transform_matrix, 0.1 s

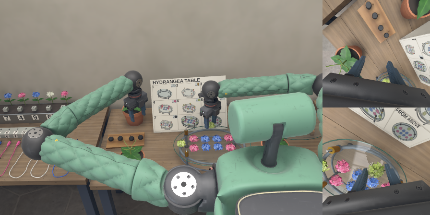R 681 86 140, 0 -1 -100, 68 -74 0, 47. L 657 447 233, 0 0 -100, 68 -73 0, 60. Camera -555 257 1168, 80 5 -59, 1 -100 -7
right matrix: 0.736 0.677 -0.002 0.681 0.677 -0.736 -0.007 0.086 -0.006 0.004 -1.000 0.140; gripper: 0.047
left matrix: 0.735 0.679 0.001 0.657 0.679 -0.735 0.002 0.447 0.002 -0.001 -1.000 0.233; gripper: 0.060

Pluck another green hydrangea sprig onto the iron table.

right matrix: 0.736 0.677 -0.001 0.681 0.677 -0.736 -0.007 0.086 -0.005 0.004 -1.000 0.129; gripper: 0.045
left matrix: 0.735 0.679 0.000 0.658 0.679 -0.735 0.000 0.448 0.000 -0.001 -1.000 0.232
